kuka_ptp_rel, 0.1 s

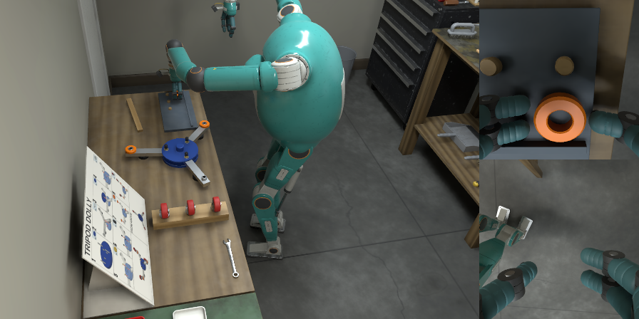R joints 70 96 -41 131 -69 96 -62, 307 -310 210, 0 0 -100, 47 -88 0, 40, tips 0 -29 145, 12 28 146, -12 28 146. L joints 85 19 -70 68 -102 88 -9, 495 -31 12, -1 0 -100, 29 -96 -1, 47, tips 0 32 129, 12 -31 130, -12 -32 131. Torso joints 484. Base. Camera 46 1694 1187, 6 -75 -66, -99 -13 5

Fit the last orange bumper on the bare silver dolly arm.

R: GRIP(39.3)
L: PTP_REL {A1 -0.02, A2 0.02, A3 0.00, A4 0.05, A5 0.00, A6 0.00, A7 0.03}
L: GRIP(38.9)
L: SET_thumb({thumb_x 0.0, thumb_y -6.7, thumb_z 0.0})
L: SET_index({index_x 0.0, index_y 4.3, index_z -0.1})
L: SET_middle({middle_x 0.0, middle_y 4.7, middle_z 0.1})
